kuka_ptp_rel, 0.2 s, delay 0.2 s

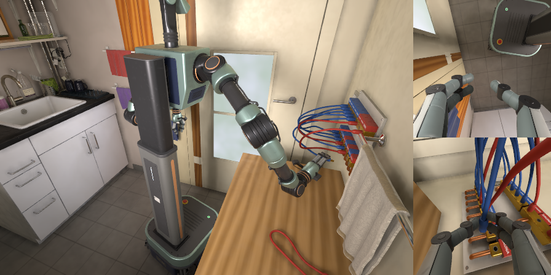R joints -49 55 65 -119 -68 -159, 286 -690 944, 96 -26 14, -17 -8 98, 8, tips 0 -12 144, 12 13 146, -12 14 146. L joints -25 6 120 6 -95 9, 278 257 786, 0 0 -100, -99 -10 0, 29, tips 0 24 146, 12 -23 147, -12 -23 146. Torso joints 775. Base. Camera -645 -750 1523, 67 54 -51, 62 -79 -2

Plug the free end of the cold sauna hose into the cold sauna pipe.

R: PTP_REL {A1 1.90, A2 0.12, A3 -2.53, A4 -1.96, A5 0.19, A6 1.09}
R: GRIP(0.0)
L: PTP_REL {A1 -0.02, A2 0.04, A3 0.00, A4 0.05, A5 0.03, A6 0.02}
L: GRIP(29.2)
